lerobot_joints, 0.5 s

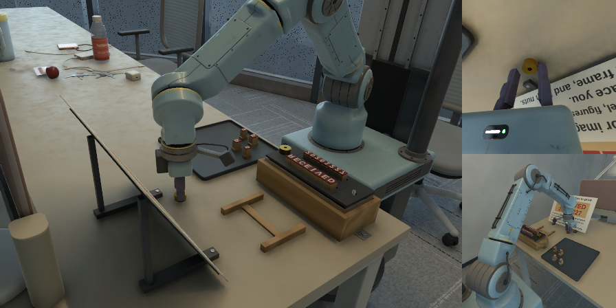R joints -20 45 -22 87 3 61 -1, 631 70 775, -1 0 -100, 40 91 -1, 33. Torso joints 371. Camera 930 608 1211, -54 -69 -49, -80 59 5
{"j1.pos": -20.5, "j2.pos": 45.5, "j3.pos": -22.0, "j4.pos": 87.2, "j5.pos": 3.4, "j6.pos": 60.9, "j7.pos": -0.6, "grip.pos": 45, "t1.pos": 370.8}

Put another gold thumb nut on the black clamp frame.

{"j1.pos": -20.2, "j2.pos": 46.2, "j3.pos": -21.7, "j4.pos": 87.9, "j5.pos": 4.3, "j6.pos": 59.2, "j7.pos": -0.4, "grip.pos": 45, "t1.pos": 370.8}
